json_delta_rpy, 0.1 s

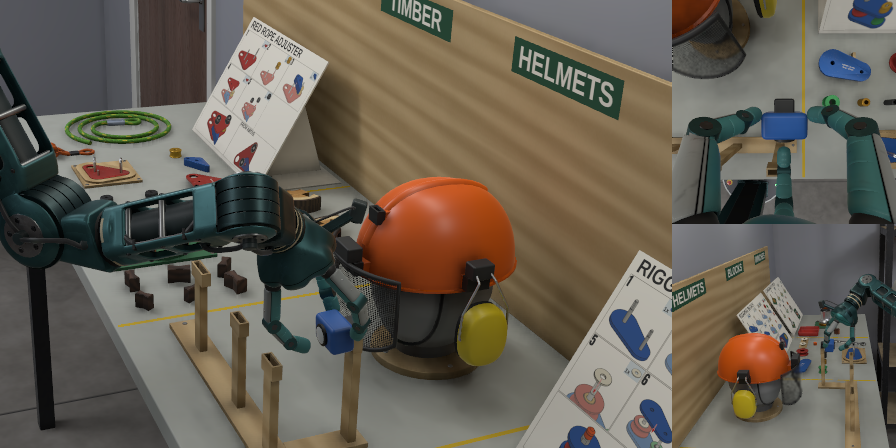R 517 -211 180, 42 2 -91, -39 -90 -21, 61, tips 0 -38 153, 35 20 153, -33 19 153. Base. Camera 90 -1284 806, 34 85 -39, 93 -35 5

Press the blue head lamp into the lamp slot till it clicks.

{"arm": {"grip": 0.30, "thumb": {"thumb_x": 0.0, "thumb_y": -3.9, "thumb_z": -0.3}, "index": {"index_x": 3.4, "index_y": 1.8, "index_z": 0.1}, "middle": {"middle_x": 3.1, "middle_y": -1.8, "middle_z": 0.0}}}
